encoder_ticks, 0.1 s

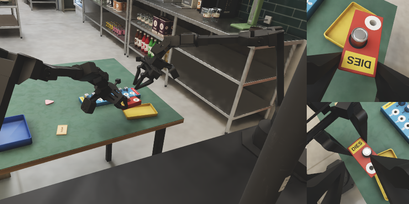R joints 42 19 85 21 51 139, 416 -68 975, 13 50 -86, 96 -27 -1, 36. L joints 46 35 78 33 37 127, 427 -14 892, 12 -61 -78, -98 -21 1, 44. Camera -365 344 1422, 73 -46 -50, -48 -87 11
2530,2268,3012,2288,2631,3626,36,2576,2449,2938,2426,2475,3493,44

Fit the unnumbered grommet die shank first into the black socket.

2517,2209,3056,2289,2649,3619,36,2576,2533,2794,2413,2539,3498,39
